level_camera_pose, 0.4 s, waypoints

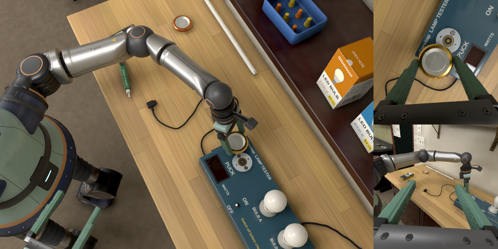R -227 819 165, 39 16 91, 92 -3 -39, 80. L 149 1064 405, 29 94 -16, -49 0 -87, 70. Camera 1167, 0 92 39, 100 -1 0
R443705291539516591592497461080 L537766351529594484451500413070

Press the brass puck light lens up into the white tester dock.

L541767343528595484450501413061
